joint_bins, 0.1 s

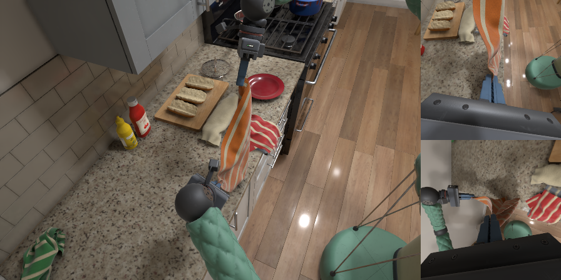R joints 132 30 -117 99 137 -56 36, 770 21 860, 9 47 -88, 31 -85 -42, 2. L joints 61 55 -49 103 107 -80 -68, 778 260 646, 3 -67 -74, -94 24 -25, 2. Torso joints 716. Base. Camera 594 642 1366, 28 -58 -76, -94 -34 -8

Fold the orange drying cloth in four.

131 127 124 132 127 133 143 0 130 130 128 130 123 128 131 0 128 128 128 128
